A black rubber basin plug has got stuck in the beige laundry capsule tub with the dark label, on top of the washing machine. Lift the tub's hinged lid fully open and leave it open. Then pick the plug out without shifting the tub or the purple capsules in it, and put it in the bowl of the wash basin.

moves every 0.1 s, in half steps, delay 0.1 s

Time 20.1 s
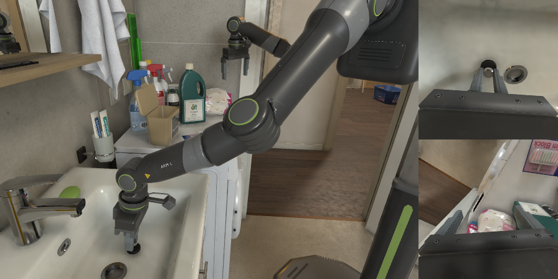C523 R530551551504600508415508447110e591520518 L449632380486599501490500401020e521541370

hold
hold
hold
hold
L504480500
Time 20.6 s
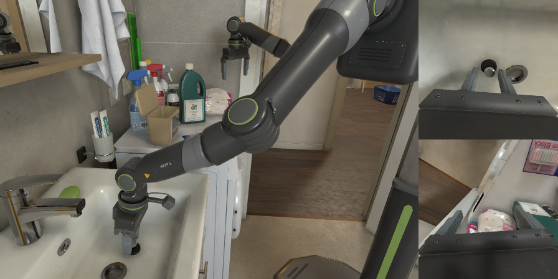C523 R530551551504600508415508447110e591520518 L449632380486599501490500401042e520541370

L504452500
L502426504500500502500
L504412508502500506500
L504410512502500506500
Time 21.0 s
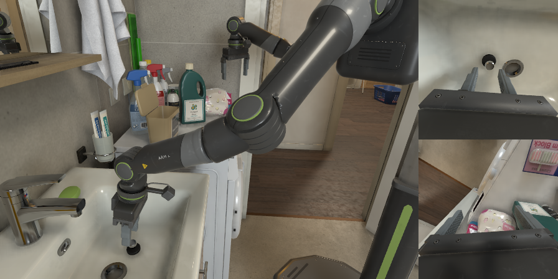C523 R529551551504600508415508447110e591520518 L449623381486599501490499401042e522537362

L505412516502502506500
L502426514502502506500
L502446510500500504500
L502468506
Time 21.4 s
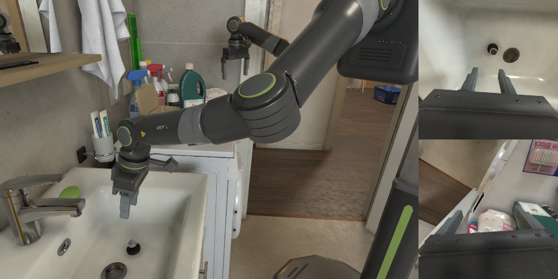C523 R530551551504600508415508447110e591520518 L449604384480598502489500401042e522526351

L504486502
hold
hold
hold
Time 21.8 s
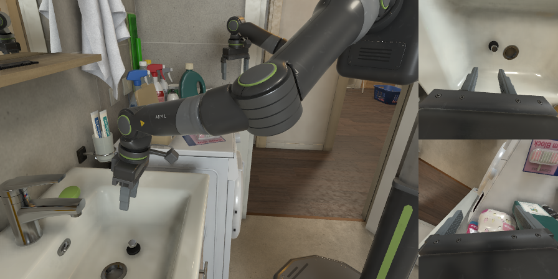C523 R529551551504600508415508447110e591520518 L449600384480598502489500401042e521523349

hold
hold
hold
hold
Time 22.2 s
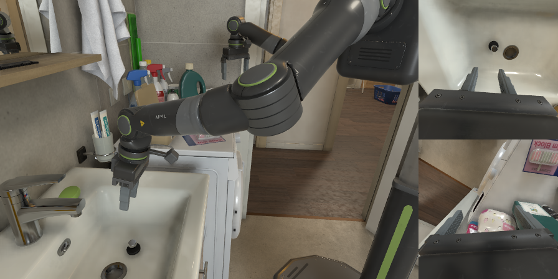C523 R530551551504600508415508447110e591520518 L449600384480598502489500401042e521523349

hold
hold
